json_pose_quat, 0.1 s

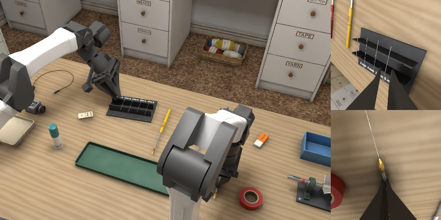R 286 -370 814, 17 -1 -99, 10 99 1, 3. L 510 3 861, 2 -59 -81, -2 80 -59, 16. Camera -261 -332 1642, 68 15 -71, 23 -97 2
{"right": {"position": [0.286, -0.370, 0.814], "rotation": [0.083, 0.051, 0.995, 0.000], "gripper": 0.003}, "left": {"position": [0.510, 0.003, 0.861], "rotation": [0.008, -0.014, 0.950, -0.312], "gripper": 0.016}}

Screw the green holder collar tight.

{"right": {"position": [0.287, -0.370, 0.813], "rotation": [0.084, 0.051, 0.995, 0.004], "gripper": 0.020}}
